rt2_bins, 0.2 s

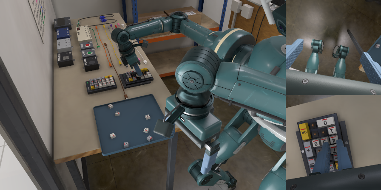R 274 -527 856, -33 9 -94, 25 97 1, 14. L 479 41 1047, 0 0 -100, 0 -100 0, 110. Base. Camera 714 264 1465, -38 -67 -64, -85 53 -4

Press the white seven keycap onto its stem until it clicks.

0 128 128 128 128 128 128 233 128 128 128 128 128 128 0 128 128 128
